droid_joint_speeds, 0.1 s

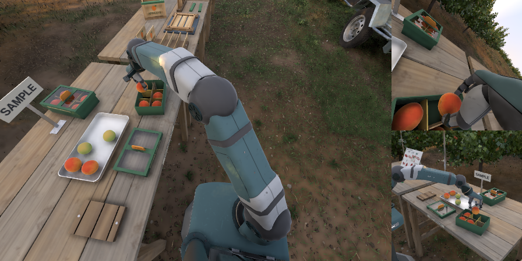R joints -49 40 64 39 -10, 520 546 116, 9 -6 -99, 54 84 0, 30, tips 15 14 124, 15 75 125, 6 44 65. Torso joints 476. Base. Camera 8 185 594, 53 9 -84, 17 -98 0

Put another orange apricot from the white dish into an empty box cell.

[0.00, 0.03, 0.04, -0.07, 0.00, 0.84, 0.000, 0.000, 0.000, 0.000, 0.000, 0.000, 0.000, 0.000, 0.000, -0.001, 0.000, 0.000, 0.00]
